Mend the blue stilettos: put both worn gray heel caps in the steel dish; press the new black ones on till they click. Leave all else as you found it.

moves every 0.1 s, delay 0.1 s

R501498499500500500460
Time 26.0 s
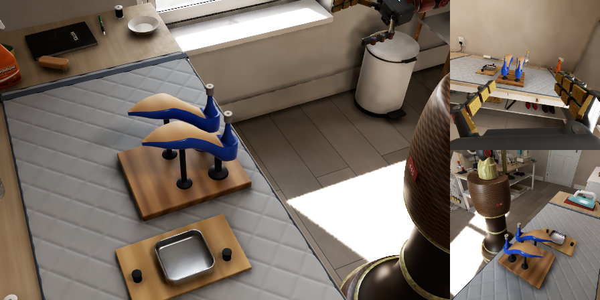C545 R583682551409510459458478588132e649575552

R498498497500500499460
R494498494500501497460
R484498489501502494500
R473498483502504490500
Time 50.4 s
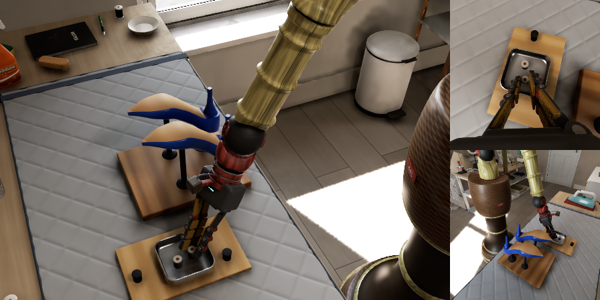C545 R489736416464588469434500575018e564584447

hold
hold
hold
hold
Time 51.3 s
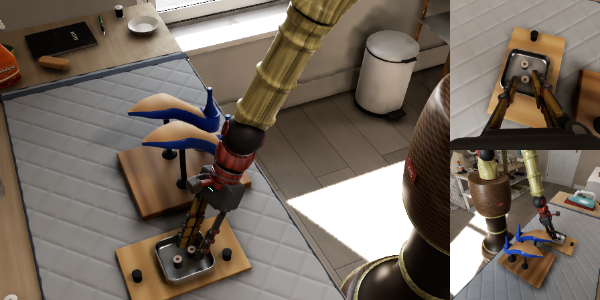C545 R489736416464588469434500575034e565583447

R502475501
R505468501
R513467502
R525474504500501500500
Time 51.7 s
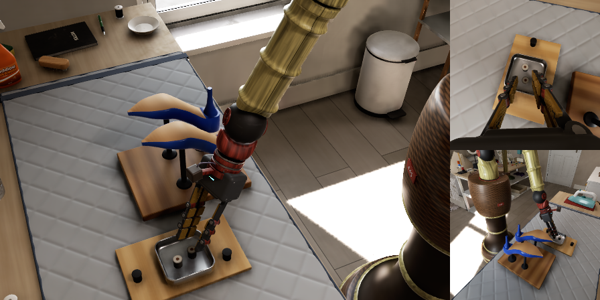C545 R491725417464588469434500575034e569573448

R537485506500502500500e517482501
R546493508500503500500
R547500508500503500500
R540502507500503500500
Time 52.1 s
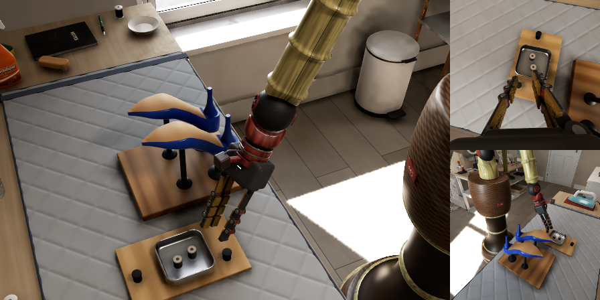C545 R507721419463588470437499578034e580567449

R526505504
R514507503
R504505501
hold
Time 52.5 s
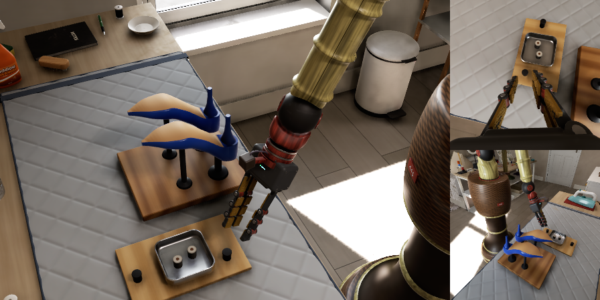C545 R514724420462588471438499579034e584569449

hold
hold
hold
hold
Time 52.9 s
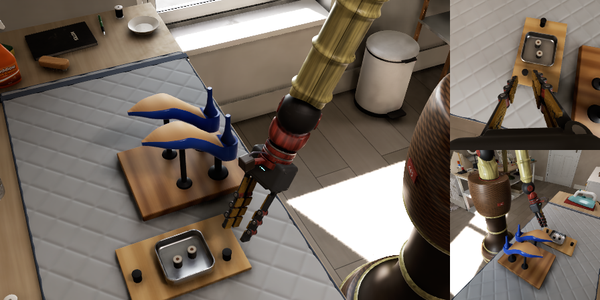C545 R514724420462588471438499579034e584568449

hold
R500499501
hold
R500498501
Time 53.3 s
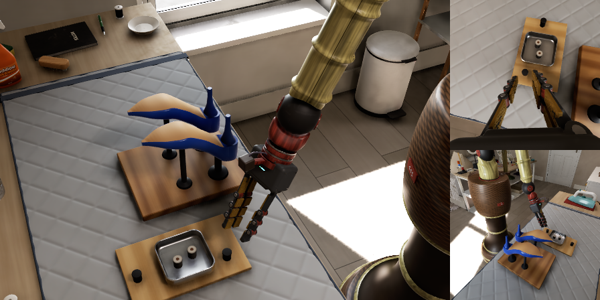C545 R514724420463588471438500579034e584568449

hold
hold
hold
R499502499
R496507496
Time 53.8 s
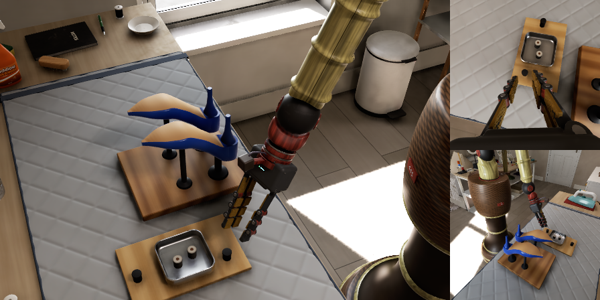C545 R513724420462588471438499579034e583569449

R492515493
R489521491
R489521492
R493518495499501500500
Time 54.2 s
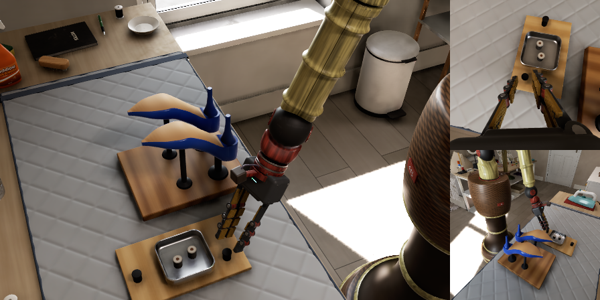C545 R509732416463588471438500578034e578576446

R497513499
R501510501
R502504501500500501500
R501500501
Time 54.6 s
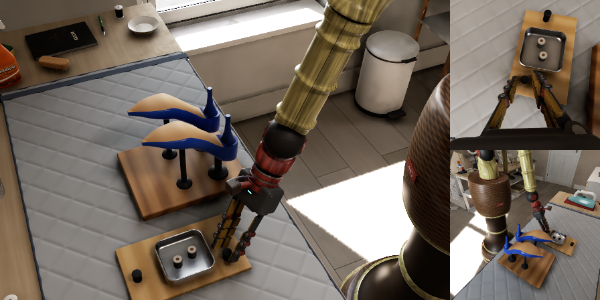C545 R508737416463588471439500579034e577581446

hold
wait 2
R501499501500500500466
hold
hold
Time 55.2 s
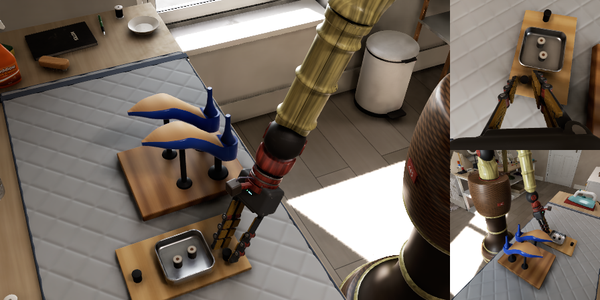C545 R508737416463588471439500579034e577581446

hold
hold
hold
hold
